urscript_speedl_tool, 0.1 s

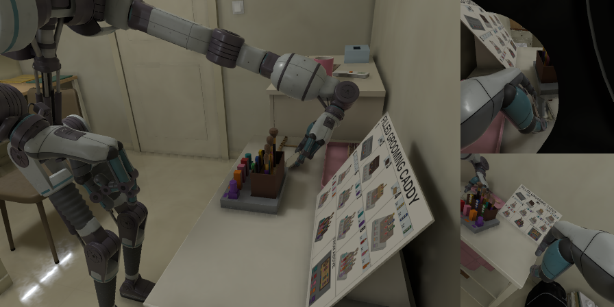R -232 315 489, 22 97 -2, 97 -22 -10, 13, tips 21 34 153, 23 82 155, 9 55 93. L 198 485 951, -56 82 11, 20 0 98, 41, tips 21 -17 153, 21 -103 154, 9 -54 83. Base. Camera 528, -3 44 90, 100 7 0

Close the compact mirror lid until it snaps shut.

speedl(in_tool([0.000, 0.000, 0.000, 0.00, 0.00, 0.00]), a=5) # right
rq_move(226) # right
set_thumb([0.000, 0.000, 0.000]) # right
set_index([0.000, 0.000, 0.000]) # right
set_middle([0.000, 0.000, 0.000]) # right
speedl(in_tool([0.015, 0.004, -0.007, -0.02, -0.31, -0.01]), a=5) # left
rq_move(199) # left
set_thumb([0.000, 0.000, 0.000]) # left
set_index([0.000, 0.000, 0.000]) # left
set_middle([0.000, 0.000, -0.013]) # left
set_base([0.000, 0.000, 0.00])
